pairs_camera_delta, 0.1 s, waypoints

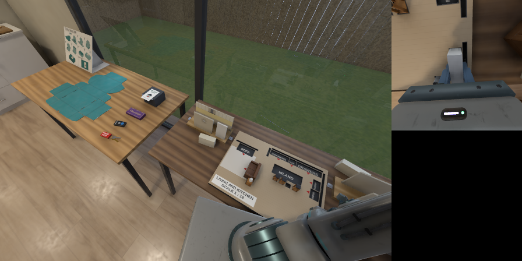R 481 389 637, 0 62 78, 84 42 -34, 25. Base. Camera 777, 0 -63 -78

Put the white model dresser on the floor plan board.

position x=+0 y=-1 z=-1 grip=+10 | base forward=+0 left=+0 turn_left=+0.0
